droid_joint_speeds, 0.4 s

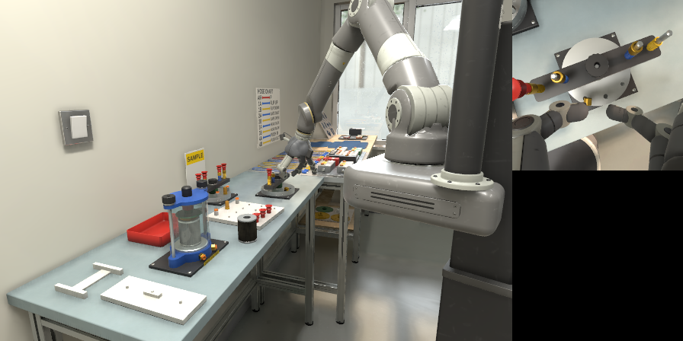R joints 43 39 17 107 -10 18 62, 620 -261 936, 36 -3 -93, -6 -100 1, 24, tips 0 -25 158, 30 124 158, 0 22 160, -30 124 157. Torso joints 827. Base. Camera -173 772 1257, 67 -71 -22, -73 -69 -3

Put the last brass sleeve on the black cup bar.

[0.05, 0.07, 0.08, 0.04, 0.01, -0.12, -0.07, 0.84, 0.000, 0.000, 0.000, 0.000, 0.000, 0.000, 0.000, 0.000, 0.000, 0.000, 0.000, 0.000, 0.000, 0.000, 0.000, 0.000]
